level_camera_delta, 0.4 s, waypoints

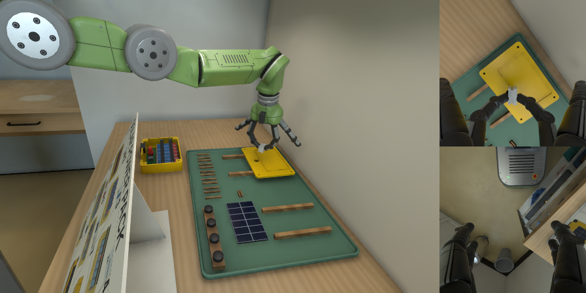R -358 291 -46, 0 100 0, 63 0 78, 126, tips 18 -74 147, 18 74 147, -18 74 147, -18 -74 147. L 161 355 677, 10 98 19, 88 0 -47, 126, tips 18 102 129, 18 -104 128, -18 -13 146, -18 13 146. Base. Camera 1237, 2 49 87, 100 -5 0

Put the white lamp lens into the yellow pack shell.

R500500500500500500500 L423502559501481500500t500500500i500500500m500519491r500481491 B500500500
